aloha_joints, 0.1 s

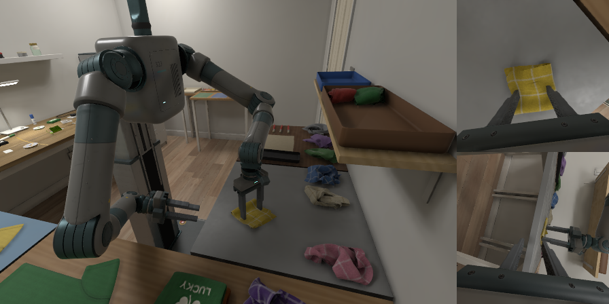R joints 15 43 -121 113 -80 -94 -157, 249 -179 764, 93 25 -26, 25 7 97, 47. L joints 63 -1 -100 87 -117 80 54, 467 -128 775, 1 1 -100, -62 -78 -1, 72. Torso joints 793. Camera 591 -769 1377, -27 85 -46, 96 28 -5
[1.097, -0.013, -1.746, 1.515, -2.050, 1.401, 0.942, 0.56, 0.262, 0.759, -2.119, 1.980, -1.398, -1.634, -2.737, 0.37, 0.793]

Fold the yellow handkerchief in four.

[1.111, -0.014, -1.775, 1.530, -2.036, 1.371, 0.774, 0.56, 0.262, 0.759, -2.119, 1.981, -1.398, -1.633, -2.738, 0.37, 0.792]
